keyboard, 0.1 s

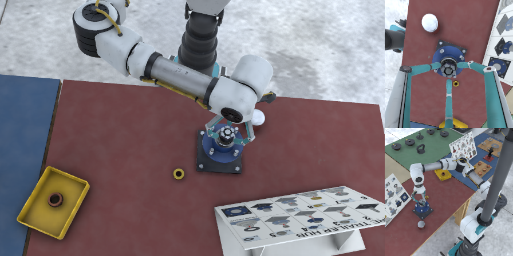R 184 959 422, 0 100 0, -24 0 -97, 51, tips 0 -32 199, 27 16 199, -27 16 199. Base. Camera 1116, 8 91 41, 100 -9 0

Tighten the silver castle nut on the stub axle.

> d1 q10 x3 thumb 0 3 0 index -1 -1 0 middle 2 -2 0
